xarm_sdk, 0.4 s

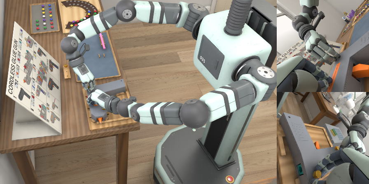R 562 -219 65, 1 -1 -100, -28 96 -1, 13, tips 12 23 104, 20 50 105, 5 48 105, -8 34 55. L 567 -131 62, 25 -45 -86, -40 76 -51, 0, tips 11 -40 102, 18 -41 105, 3 -42 105, -11 -42 102. Base. Camera 834 740 1096, -32 -60 -73, -90 43 4
right.set_servo_cartesian([561.9, -218.8, 65.4, -179.4, 0.3, -163.4])
right.set_gripper_position(142)
right.move_thumb(12.4, 22.9, 104.0)
right.move_index(20.2, 49.8, 105.4)
right.move_middle(5.2, 48.0, 105.0)
right.move_ring(-8.2, 34.0, 55.2)
left.set_servo_cartesian([567.2, -131.1, 62.4, -149.1, 0.5, -152.1])
left.set_gripper_position(0)
left.move_thumb(10.9, -40.4, 102.1)
left.move_index(18.3, -40.9, 105.1)
left.move_middle(3.2, -42.1, 104.9)
left.move_ring(-10.5, -41.8, 101.7)
base.move(0.0, 0.0, 0.0)

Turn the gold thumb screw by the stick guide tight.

right.set_servo_cartesian([562.1, -217.1, 64.5, -179.9, -0.2, -213.3])
right.set_gripper_position(0)
right.move_thumb(13.9, 34.6, 101.3)
right.move_index(18.8, 45.1, 103.3)
right.move_middle(5.2, 41.7, 103.0)
right.move_ring(-8.2, 34.1, 51.9)
left.set_servo_cartesian([567.3, -130.2, 50.4, -150.2, 0.2, -152.1])
left.set_gripper_position(4)
left.move_thumb(13.6, -41.4, 101.5)
left.move_index(18.0, -36.2, 103.2)
left.move_middle(3.0, -38.7, 104.3)
base.move(0.0, 0.1, 0.0)
